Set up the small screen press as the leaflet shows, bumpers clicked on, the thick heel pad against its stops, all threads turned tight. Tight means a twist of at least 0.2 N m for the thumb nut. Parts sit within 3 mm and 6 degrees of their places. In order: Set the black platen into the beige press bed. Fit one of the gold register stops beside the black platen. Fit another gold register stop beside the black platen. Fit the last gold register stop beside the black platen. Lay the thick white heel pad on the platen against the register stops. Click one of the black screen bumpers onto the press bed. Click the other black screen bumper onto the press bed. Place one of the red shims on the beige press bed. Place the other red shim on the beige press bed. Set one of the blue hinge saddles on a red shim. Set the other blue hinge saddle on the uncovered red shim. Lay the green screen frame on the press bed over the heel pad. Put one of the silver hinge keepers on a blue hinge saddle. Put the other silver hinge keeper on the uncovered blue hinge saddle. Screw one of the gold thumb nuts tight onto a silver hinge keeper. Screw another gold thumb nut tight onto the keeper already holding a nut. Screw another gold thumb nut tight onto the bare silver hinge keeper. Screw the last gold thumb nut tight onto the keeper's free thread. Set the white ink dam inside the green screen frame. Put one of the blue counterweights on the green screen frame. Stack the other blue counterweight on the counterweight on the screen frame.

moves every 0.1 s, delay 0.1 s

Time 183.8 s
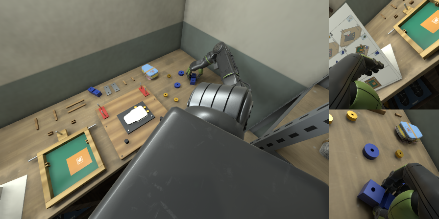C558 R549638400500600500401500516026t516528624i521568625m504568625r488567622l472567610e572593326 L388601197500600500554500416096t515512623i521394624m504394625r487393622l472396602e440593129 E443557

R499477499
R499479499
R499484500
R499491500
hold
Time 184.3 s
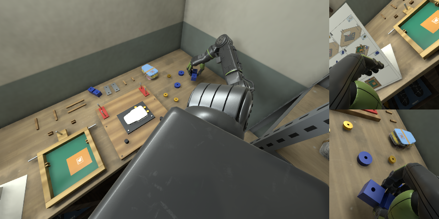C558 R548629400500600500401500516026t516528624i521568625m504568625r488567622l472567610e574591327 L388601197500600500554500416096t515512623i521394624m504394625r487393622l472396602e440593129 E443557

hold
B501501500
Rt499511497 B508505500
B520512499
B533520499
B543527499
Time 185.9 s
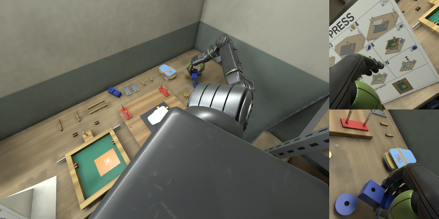C558 R548629400500600500401500516026t515528624i521568625m504568625r488567622l472567610e573591327 L387600197500600500554500416096t515512623i521394624m504394625r487393622l472396602e439593129 E443557

hold
hold
hold
hold
R499490499
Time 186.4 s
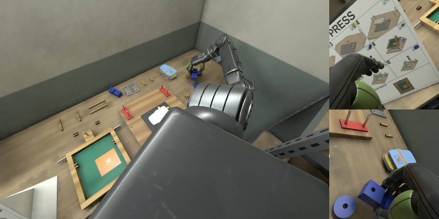C558 R548629400500600500401500516026t515528624i521568625m504568625r488567622l472567610e574591327 L388601197500600500554500416096t515512623i521394624m504394625r487393622l472396602e440593129 E443557

R497481498500499500500
R488472493500493500500
R476470486500487500500
R464477478500482500500
R455487472500479500500
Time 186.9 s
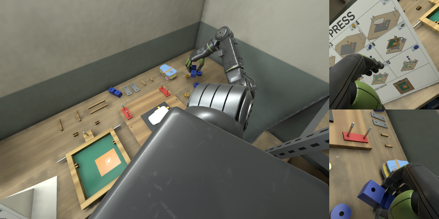C558 R544619397500600500400500507026t515528624i521568625m504568625r488567622l472567610e574589328 L388601197500600500554500416096t515512623i521394624m504394625r487393622l472396602e440593129 E443557

R451492469500477500500e501495503
R450494469499477500500e502490506
R451495469499477500500e496492510
R451495469499478501500
R453496471499479501500
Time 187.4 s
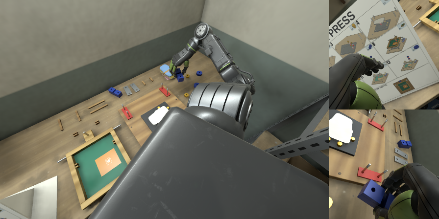C558 R519615382501600501406501466026t515528624i521568625m504568625r488567622l472567610e573587331 L388601197500600500554500416096t515512623i521394624m504394625r487393622l472396602e440593129 E443557

R458499475500481501500
R472506483500486501500t499510498i500492498
R487512491500492501500
R496509497t499511498m500497500l500499500
hold
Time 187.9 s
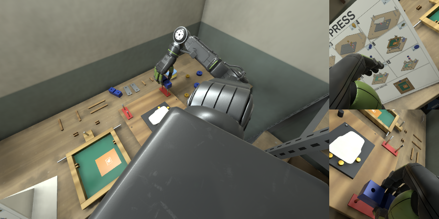C558 R502617371501600501420501440026t515527624i521568625m504568625r488567622l472567610e568585336 L388601197500600500554500416096t515512623i521394624m504394625r487393622l472396602e441593129 E443557

Rt500513497i499492498l500498500
hold
R499499500
R499500500499499500500
R499501500499498499500
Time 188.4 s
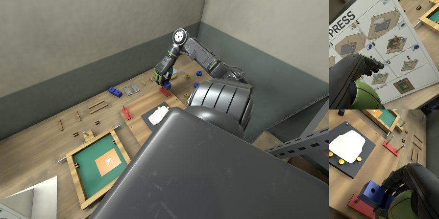C558 R501618371500600501420501440026t515527624i520568625m504568625r488567622l472565610e568586336 L388601197500600500554500416096t515512623i521394624m504394625r487393622l472396602e441593129 E443557

R499501501500498499500
R499501501500498499500
R500502500
R500503500
R500504499
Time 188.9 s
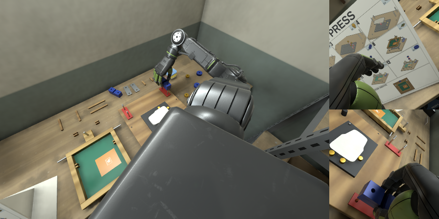C558 R501619371502600500422501437026t515527624i520568625m504568625r488567622l472565610e567585337 L388601197500600500554500416096t515512623i521394624m504394625r487393622l472396602e441593129 E443557

R500504499
R500504499
R500504500
R499504500
R499504500
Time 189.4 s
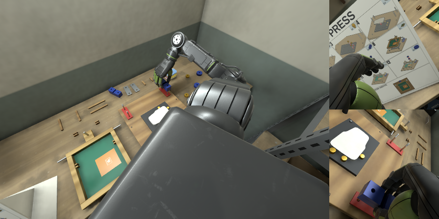C558 R501622371502600500422501437026t515527624i520568625m504568625r488567622l472565610e567586337 L388601197500600500554500416096t515512623i521394624m504394625r487393622l472396602e441593129 E443557

R500504500
R500504499
R500504499
R500506499
R500499500
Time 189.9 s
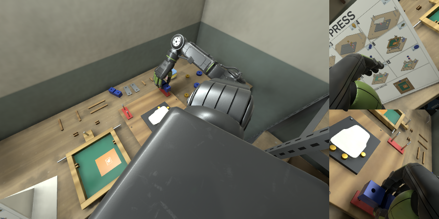C558 R501624372501600500422501437026t515527624i520567625m504568625r488567622l472565610e567587337 L388601198500600500554500416096t515512623i521394624m504394625r487393622l472396602e441593129 E443557

hold
hold
hold
hold
hold
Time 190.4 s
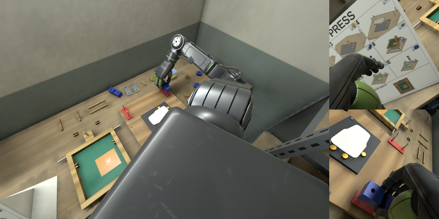C558 R501624372502600500422501437026t515527624i520568625m504568625r488567622l472565610e567587336 L388601197500600500554500416096t515512623i521394624m504394625r487393622l472396602e441593129 E443557

hold
R500501499
R500503499
R500505499
R500505499t501513496m500497498
R500504499
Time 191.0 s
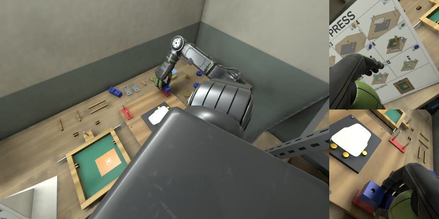C558 R501626371502600500422501437026t515527624i520567625m504568625r488567622l472565610e567587336 L388601197500600500554500416096t515512623i521394624m504394625r487393622l472396602e441593129 E443557

R500504500
R500504500
R500504500
R500505499
R500505499
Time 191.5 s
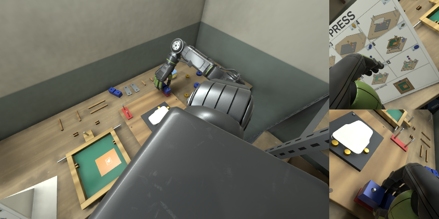C558 R501629371502600500422501437026t515527624i520568625m504568624r488567621l472565610e566588335 L388601197500600500554500416096t515512623i521394624m504394625r487393622l472396602e441593129 E443557

R500505500
R500504500
R499504499
hold
R500500500
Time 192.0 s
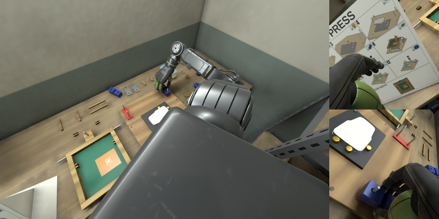C558 R501632371502600500422501437026t515527624i520567625m504568624r488567621l472565610e566589335 L388601197500600500554500416096t515512623i521394624m504394625r487393622l472396602e441593129 E443557

hold
hold
Rt500511498i500493499m500498500r500499500
Rt500505499i500497499m500499500
Rt500499500i500501500m500501500r500501500l500501500
Rt500497500i500503500m500503500r500503500l500503500
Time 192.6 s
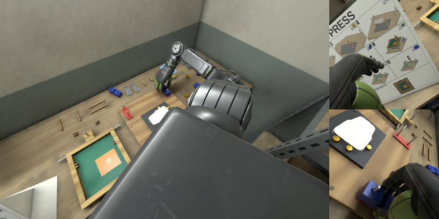C558 R501633371502600500422501437026t515527624i520568625m504568625r488567622l472565610e566589335 L388601197500600500554500416096t515512623i521394624m504394625r487393622l472396602e441593129 E443557

hold
Rm500501500
Rt500496500i500502500m500502500r500505500l500510500
R500492500t500495500i500504500m500504500r500506500l500511500
R500483500t500495500l501508499
